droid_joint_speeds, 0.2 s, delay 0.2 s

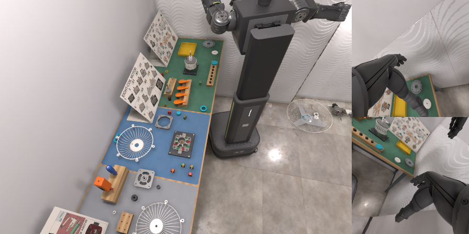R joints 11 77 -33 127 76 -45 -15, 382 -243 212, 0 0 -100, 58 82 0, 81, tips 13 -10 103, 18 89 104, 3 90 105, -11 90 102, -24 88 86. L joints 114 12 -113 111 68 -72 106, 478 -33 349, 0 0 -100, -100 -1 0, 81, tips 13 28 93, 18 -106 93, 3 -105 95, -11 -106 92, -24 -99 77. Torso joints 863. Base. Camera -930 515 1127, 57 1 -82, -12 -99 -9

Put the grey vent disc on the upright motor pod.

[-0.01, 0.00, 0.00, 0.00, 0.00, 0.01, 0.00, 0.00, 0.000, 0.000, 0.000, 0.000, 0.000, 0.000, 0.000, 0.000, 0.000, 0.000, 0.000, 0.000, 0.000, 0.000, 0.000, -0.32, 0.07, -0.34, -0.25, -0.39, 0.20, 0.20, 0.00, 0.001, -0.020, 0.011, 0.000, 0.010, 0.006, 0.000, 0.009, 0.005, 0.000, 0.000, 0.000, 0.000, 0.000, 0.000, 0.003, 0.000, 0.000, 0.00]
